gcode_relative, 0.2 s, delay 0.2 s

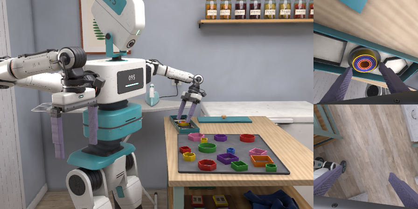R 308 -522 1096, 0 0 -100, 0 -100 0, 128. L 123 584 907, -17 -42 -89, 92 -38 0, 74. Base. Camera 975 -1213 1418, -49 85 -21, 87 50 -1

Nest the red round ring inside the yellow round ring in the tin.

T2 G91 G1 X47.6 Y-11.6 Z11.5 A-0.1 B0.0 C4.7 S74.3
